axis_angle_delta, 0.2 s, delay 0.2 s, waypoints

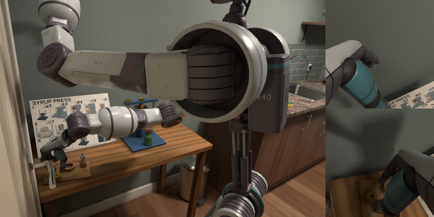R 637 287 62, 0 -1 -100, 92 40 0, 26, tips 22 26 153, 22 90 155, 9 54 93. L 862 47 618, 0 0 -100, -94 33 1, 119, tips 21 14 152, 30 -130 154, 6 -130 154. Base. Camera -184 685 705, 52 -77 -37, -80 -59 8

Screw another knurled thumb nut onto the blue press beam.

right position: 0.0 0.0 -3.4; rotation: 0.59 0.23 0.77 0.8; gripper: 2.6; thumb: 0.0 0.0 0.0; index: -0.1 0.0 0.1; middle: 0.0 0.0 0.0
left position: 0.1 0.0 0.0; rotation: 0.42 -0.42 0.80 0.3; thumb: 0.0 0.0 0.0
base: 0.0 0.0 0.0
